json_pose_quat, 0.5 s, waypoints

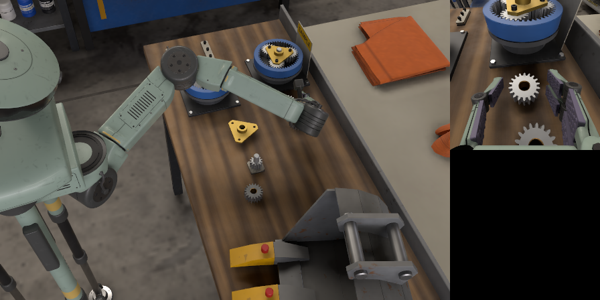R 845 147 32, 17 81 -57, 98 -21 -1, 68. Base. Camera 285 -807 1181, 22 58 -79, 94 -35 0
{"arm": {"position": [0.845, 0.147, 0.032], "rotation": [0.294, -0.690, -0.554, -0.361], "gripper": 0.068}, "base": [0.000, 0.000, 0.000]}

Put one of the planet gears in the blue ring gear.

{"arm": {"position": [0.845, 0.148, 0.030], "rotation": [0.291, -0.693, -0.552, -0.360], "gripper": 0.028}}
